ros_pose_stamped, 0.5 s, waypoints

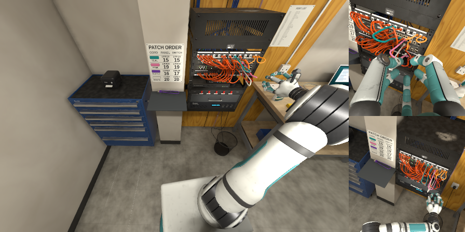R 558 -476 1270, 99 8 -9, 1 -79 -61, 37, tips 0 -27 147, 25 -8 146, 16 22 147, -16 22 146, -25 -8 147. Base. Camera 20 172 1622, 68 -10 -73, -15 -99 0
pose: {position: {x: 0.5576, y: -0.4758, z: 1.2703}, orientation: {x: -0.709, y: 0.211, z: -0.627, w: 0.245}}
gripper: {position: 0.0375}
thumb: {thumb_x: 0.0000, thumb_y: -0.0267, thumb_z: 0.1466}
index: {index_x: 0.0250, index_y: -0.0085, index_z: 0.1463}
middle: {middle_x: 0.0157, middle_y: 0.0218, middle_z: 0.1468}
ring: {ring_x: -0.0158, ring_y: 0.0215, ring_z: 0.1463}
little: {little_x: -0.0253, little_y: -0.0083, little_z: 0.1468}
base: {forward: 0.0000, left: 0.0000, turn_left: 0.000}

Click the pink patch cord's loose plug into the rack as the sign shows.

pose: {position: {x: 0.6239, y: -0.5059, z: 1.2703}, orientation: {x: -0.829, y: 0.125, z: -0.495, w: 0.229}}
gripper: {position: 0.0379}
thumb: {thumb_x: 0.0000, thumb_y: -0.0267, thumb_z: 0.1465}
index: {index_x: 0.0251, index_y: -0.0086, index_z: 0.1463}
middle: {middle_x: 0.0157, middle_y: 0.0220, middle_z: 0.1467}
ring: {ring_x: -0.0158, ring_y: 0.0222, ring_z: 0.1463}
little: {little_x: -0.0254, little_y: -0.0084, little_z: 0.1468}
base: {forward: 0.0006, left: 0.0000, turn_left: 0.000}
